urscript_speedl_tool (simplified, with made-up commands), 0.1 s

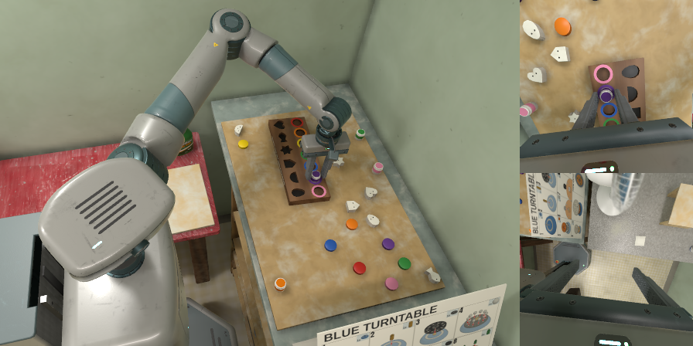R 218 548 -144, 0 100 0, 24 0 -97, 128. L 235 970 710, 0 100 0, -98 0 -18, 39. Base. Camera 1888, 5 81 59, 100 -6 0

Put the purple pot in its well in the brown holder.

right: speedl(in_tool([0.002, -0.004, -0.001, 0.00, 0.00, 0.00]), a=5)
right: rq_move(0)
left: speedl(in_tool([-0.003, -0.001, -0.065, 0.00, 0.00, 0.00]), a=5)
left: rq_move(168)
set_base([0.000, 0.000, 0.00])
